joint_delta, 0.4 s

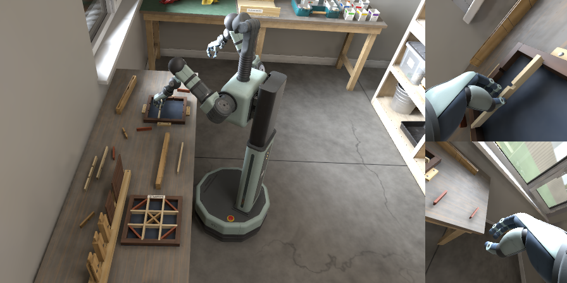R joints 151 -9 -60 125 -56 -6 -21, 424 -369 206, 0 0 -100, 100 0 0, 16, tips 13 25 104, 20 53 105, 5 54 105, -8 34 55. L joints 120 -5 43 96 60 3 38, 528 72 36, -2 -3 -100, -85 -52 3, 3, tips 13 -31 105, 20 -47 105, 5 -48 105, -9 -36 47. Torso joints 664. Base. Camera -442 1336 1277, 31 -65 -69, -87 -48 7

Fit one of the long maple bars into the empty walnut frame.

R500500500500500500500501t500500500i500500500m500500500r500500500 L487496493495495510503497t502488495i498507497m499506497r500500500 B500500500
